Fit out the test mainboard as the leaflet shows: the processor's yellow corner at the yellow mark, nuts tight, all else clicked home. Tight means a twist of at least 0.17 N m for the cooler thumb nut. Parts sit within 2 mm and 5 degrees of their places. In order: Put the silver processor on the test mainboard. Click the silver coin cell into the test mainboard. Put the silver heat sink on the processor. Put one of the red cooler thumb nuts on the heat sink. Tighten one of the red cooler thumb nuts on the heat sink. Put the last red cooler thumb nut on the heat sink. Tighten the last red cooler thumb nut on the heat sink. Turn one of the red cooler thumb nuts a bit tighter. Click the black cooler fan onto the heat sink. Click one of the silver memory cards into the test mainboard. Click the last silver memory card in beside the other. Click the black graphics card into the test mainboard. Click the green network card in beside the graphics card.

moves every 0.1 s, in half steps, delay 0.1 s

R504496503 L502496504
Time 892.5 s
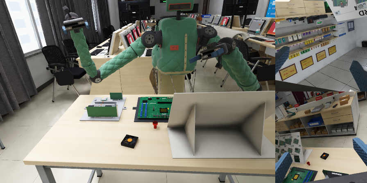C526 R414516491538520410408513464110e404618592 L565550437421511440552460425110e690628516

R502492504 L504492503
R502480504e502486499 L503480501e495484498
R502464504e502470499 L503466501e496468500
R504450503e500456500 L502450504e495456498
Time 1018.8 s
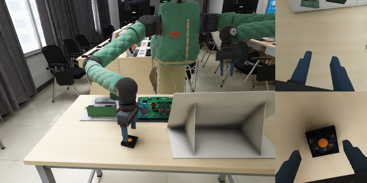C526 R481619396499600500463499407075e422570508 L610581459493592461407508537034e737522507

hold
hold
hold
R499496503
R498496501 L499498503
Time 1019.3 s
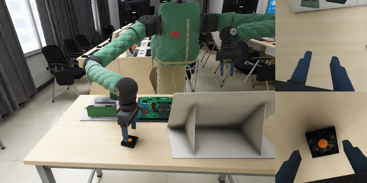C526 R482619396499600500463499407075e422570508 L610581458493592461407508537034e737522507

hold
hold
hold
R501512502
R501528502502502499500
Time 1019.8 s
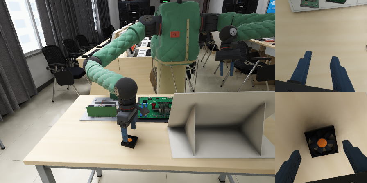C526 R481619396499600499463499407075e422570508 L610581458493592461407508537034e736523506

R500538500 L501498502
R500534500
R498528501
R499520503
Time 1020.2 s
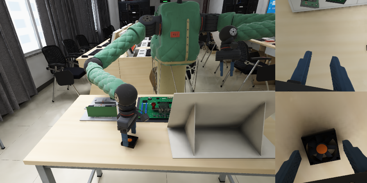C526 R481627395500600501462500407075e424573509 L610581458493592461407508537034e736523506

R501508502499500498500
hold
hold
R501496502500500500460
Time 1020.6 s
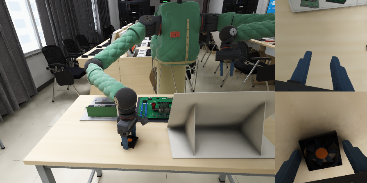C526 R481629395501600500462501407075e424573509 L610581458493592461407508537034e736523506

R501496502500500500460
R501496502500500500460
R501496502498500501460
R501496502498500501490
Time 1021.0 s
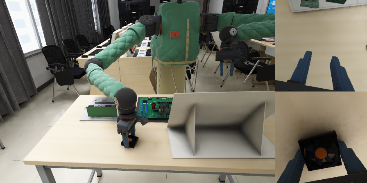C526 R481629395501600500462501407059e424573509 L610581458493592461407508537034e736523506

R501496502500500500490
R501496502500500500490
hold
hold
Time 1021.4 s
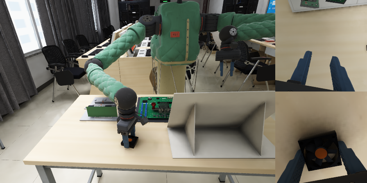C526 R481629395501600500463500407059e424573509 L610581458493592461407508537034e736523506

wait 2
R504470504498500501500
R510446511492498502500
R520430522479494503500
R530436534471492505500
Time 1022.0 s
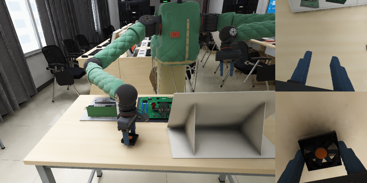C526 R482622396500600496463496407059e420571511 L610581458493592461407508537034e736523506

R537446540467492505500
R544456545465492506500
R552464555467490505500
R559468565471488505500
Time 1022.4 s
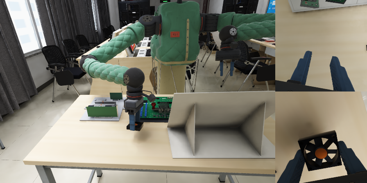C526 R490612405496596472470472409059e412569520 L610581459493592461407508537034e736523506

R567472576484488503500
R570476584498488501500
R572484587511488499500
R573490589517488498500
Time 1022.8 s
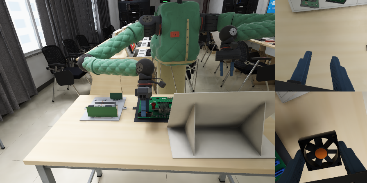C526 R504607421497593463478463410059e410569523 L610581458493592461407508537034e736523506

R566494584526488498500
R559496580535488498500
R555498575540490500500
R554498574538490501500
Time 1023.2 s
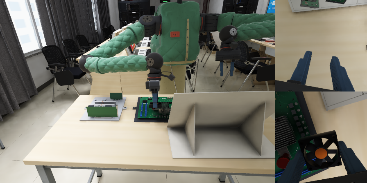C526 R516607437501598481486481403059e414571518 L610581458493592461407508537034e736523506

R549500567530492501500
R543504561521494501500
R530510543512498501500
R515512522506500499500
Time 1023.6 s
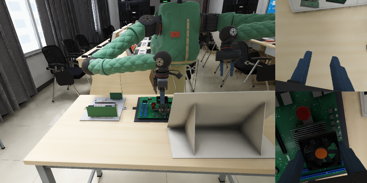C526 R526608450500600499491499400059e419574514 L610581458493592461407508537034e736523506

hold
R501500502
hold
hold
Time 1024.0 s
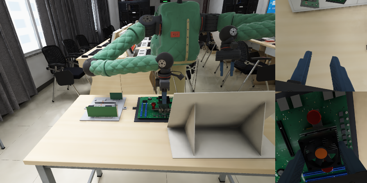C526 R527609451501600501490501400059e419574514 L610581458493592461407508537034e736523506

R501498502498498501500
R501502502
R501506502
R501510502
R499512503
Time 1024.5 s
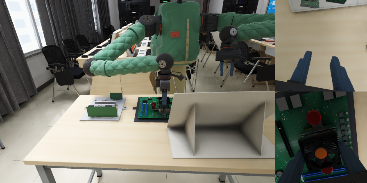C526 R527611451500600500491500400059e419575515 L610581458493592461407508537034e736523506

R499512503
R499512503
R501512502
R501510502
